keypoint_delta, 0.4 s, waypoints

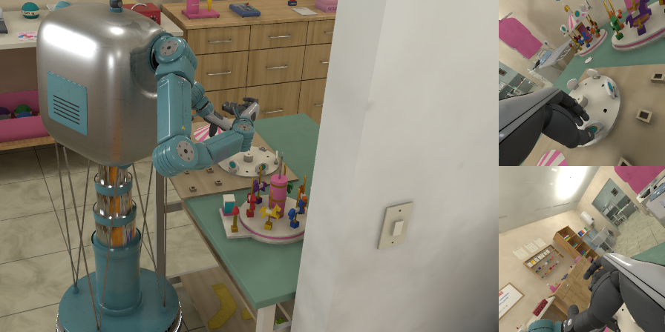R 9 791 1803, -57 -1 82, 82 -2 57, 37, tips 15 12 112, 15 83 113, 6 44 74. L -29 1017 1906, 3 100 2, -100 3 2, 18, tips 15 -30 125, 22 -63 126, 4 -63 125. Base. Camera 1084, 4 50 87, 100 -7 0

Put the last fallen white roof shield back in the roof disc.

Rt500500500i500500501m500500500 L504422505495501500504501500t500500500i500500500m500500500 B500500500
